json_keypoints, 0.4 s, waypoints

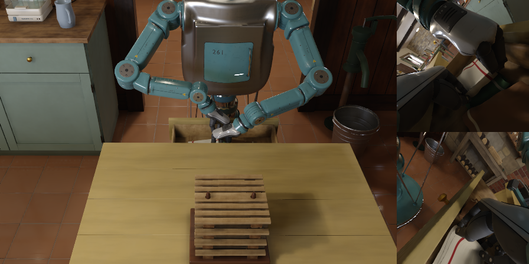R 358 -45 720, 10 -14 -99, 1 99 -14, 0, tips 15 40 124, 16 54 125, 6 45 63. L 454 -44 719, 11 -13 -99, 1 99 -13, 0, tips 16 -40 123, 18 -55 124, 7 -45 63. Base. Camera 1661 -129 1779, -78 0 -62, 0 100 0
{"right": {"points": [346.1, -28.5, 838.4, 358.1, -54.8, 721.5, 358.2, -35.0, 718.8], "thumb": [15.0, 39.7, 123.6], "index": [16.3, 54.3, 124.8], "middle": [6.4, 44.8, 63.2]}, "left": {"points": [441.6, -27.8, 837.5, 454.4, -33.8, 717.9, 454.3, -53.6, 720.6], "thumb": [16.1, -39.7, 122.9], "index": [17.7, -54.9, 124.3], "middle": [6.8, -45.0, 62.8]}, "base": [0.0, 0.0, 0.000]}

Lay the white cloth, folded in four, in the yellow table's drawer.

{"right": {"points": [346.2, -27.1, 841.5, 358.2, -56.4, 725.0, 358.4, -30.4, 721.4], "thumb": [14.9, 31.1, 124.5], "index": [15.4, 62.4, 125.6], "middle": [6.4, 42.6, 69.9]}, "left": {"points": [441.7, -26.5, 840.6, 454.5, -28.4, 720.5, 454.4, -56.1, 724.2], "thumb": [14.6, -29.9, 124.0], "index": [14.8, -63.7, 125.4], "middle": [6.3, -43.9, 70.2]}, "base": [0.0, 0.2, 0.000]}
